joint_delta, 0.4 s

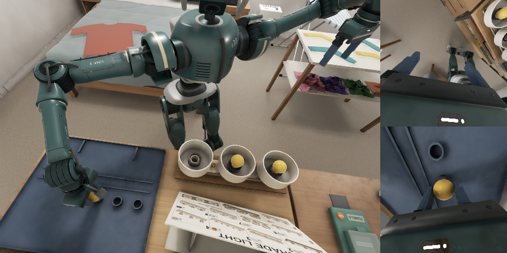R joints 69 97 -83 92 -88 75 -61, 322 -581 65, 0 0 -100, 84 -55 0, 47. L joints 149 63 -112 102 -57 115 -139, 351 332 401, 0 0 -100, 0 -100 0, 110. Torso joints 436. Base. Camera 609 -397 736, -50 31 -81, 45 89 7

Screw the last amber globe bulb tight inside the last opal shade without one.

R580516529514498609500495
